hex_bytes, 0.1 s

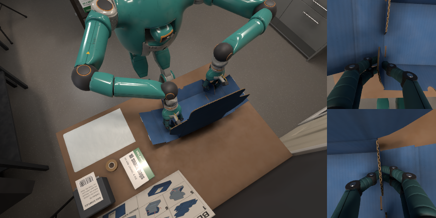R 62 781 249, 14 94 -31, -91 0 -42, 0, tips 0 -7 145, 12 7 145, -12 7 147. L 251 744 445, 4 99 -10, -91 0 -41, 0, tips 0 8 145, 12 -10 146, -12 -6 146. Base. Camera 808, 1 92 40, 100 -1 0

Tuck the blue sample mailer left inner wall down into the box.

800800800807818800FFF80080080080080080080080080085B80D8477FC7B57FFFFF800800800800800800800800800800800800
